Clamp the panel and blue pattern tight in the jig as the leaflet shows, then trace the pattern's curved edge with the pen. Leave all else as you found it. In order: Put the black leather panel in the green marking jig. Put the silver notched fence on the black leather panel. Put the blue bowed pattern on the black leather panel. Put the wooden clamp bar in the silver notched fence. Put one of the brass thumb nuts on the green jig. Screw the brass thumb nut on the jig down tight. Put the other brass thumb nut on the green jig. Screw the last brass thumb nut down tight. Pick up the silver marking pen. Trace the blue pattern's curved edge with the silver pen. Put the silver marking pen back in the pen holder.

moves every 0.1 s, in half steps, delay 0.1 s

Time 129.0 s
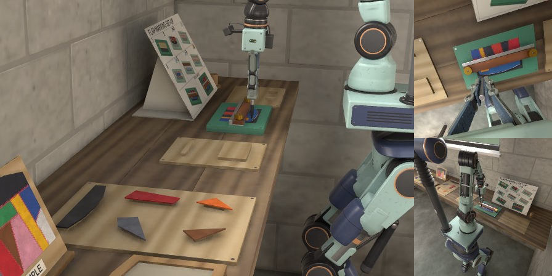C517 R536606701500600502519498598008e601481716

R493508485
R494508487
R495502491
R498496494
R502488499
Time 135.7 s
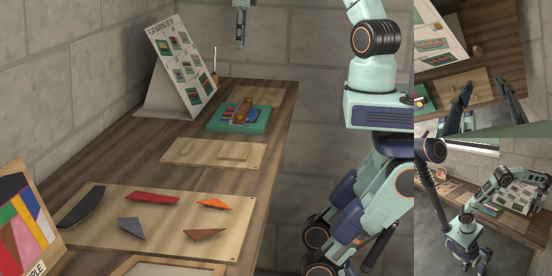C517 R533589828499600500518500598060e591501764

hold
hold
hold
hold
hold
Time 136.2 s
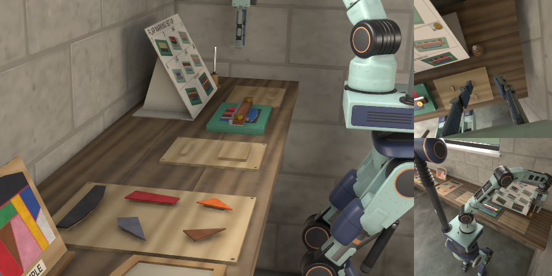C517 R533589828500600500518500598060e591501764

hold
hold
hold
hold
hold
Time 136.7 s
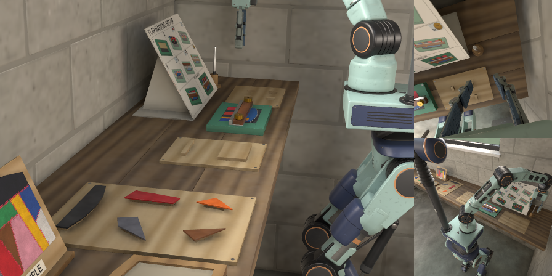C517 R533589828500600500518500598060e591501765

done
